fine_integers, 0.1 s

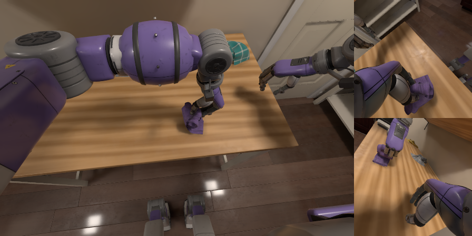R 441 -371 882, -1 0 -100, 58 82 0, 29, tips 15 25 124, 21 69 125, 4 69 125, -12 70 121. L 375 -97 874, 0 50 -87, 1 87 50, 7, tips 14 -31 125, 21 -55 126, 4 -53 126, -13 -48 122. Base. Head -6 63. Camera 146 -6 1301, 45 -4 -89, -10 -100 0
44090,-37132,88203,-9497,-29887,14,2927,1538,2479,12397,2104,6901,12537,394,6909,12524,-1224,6953,12124,37500,-9671,87440,-119,-30352,-8048,733,1438,-3135,12460,2148,-5454,12585,377,-5283,12555,-1298,-4762,12182,0,0,0,-980,11000

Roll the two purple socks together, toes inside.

44085,-37132,88200,-9498,-29886,13,2941,1532,2461,12398,2106,6897,12539,387,6973,12518,-1222,6958,12121,37478,-9760,86708,-122,-29998,-9237,0,1521,-3405,12400,2126,-5236,12515,379,-5314,12532,-1292,-4822,12170,0,-6,-1,-982,10981
